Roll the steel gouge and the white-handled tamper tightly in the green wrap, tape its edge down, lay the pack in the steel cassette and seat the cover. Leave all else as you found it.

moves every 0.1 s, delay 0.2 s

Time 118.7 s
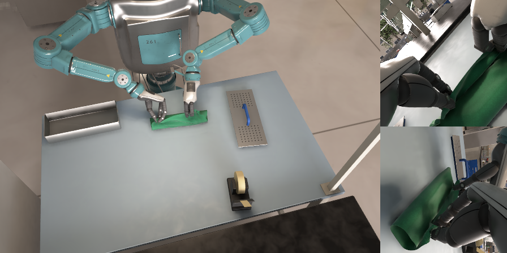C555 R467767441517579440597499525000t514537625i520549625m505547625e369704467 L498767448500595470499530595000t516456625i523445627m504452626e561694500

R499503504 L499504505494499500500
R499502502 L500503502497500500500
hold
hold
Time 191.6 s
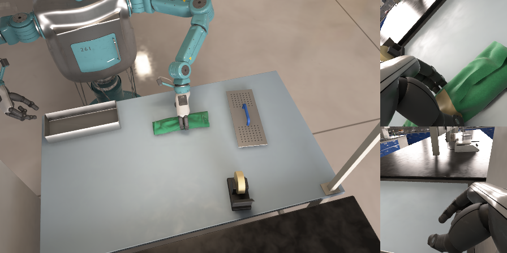C555 R359730421570571508512500401014t515527625i515567625m507544574e263707483 L491774442500600500481500598048t516486625i521423626m504423626e512701530

Lt500499500i500507500
Li500503499
Lt501490499i499507498m500503499
Lt501481498i499512497m500506499
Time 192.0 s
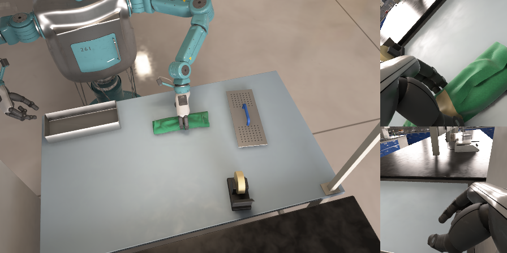C555 R359730421570571508512500401014t515527625i515567625m507544574e263707483 L491774442500600500481500598049t515489625i522425626m504424625e512701530

Lt502475496i499516496m500507498
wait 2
L501500499
hold
L501501498
hold
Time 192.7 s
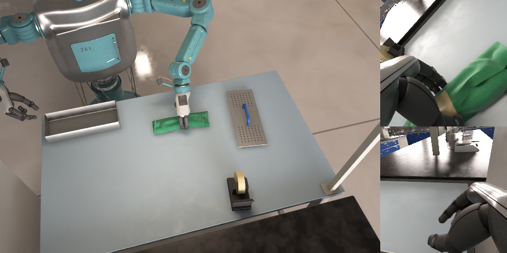C555 R359730421570571508512500401014t515527625i515567625m507544574e263707483 L491774442500600500481500598047t515487625i521425625m504425625e512701530

hold
hold
L500500500
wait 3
L500494500
L499486500
L494473499
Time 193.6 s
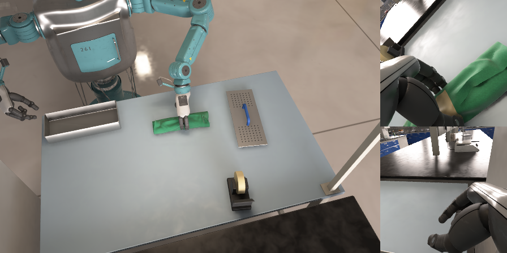C555 R359730421570571508512500401014t515527625i515567625m507544574e263707483 L491774442500600501481499598047t515487625i521425625m504425625e512701530

L486463500
L470459500500499500500e494478496
L454461501e489476488
L443465501500499500500e483476479
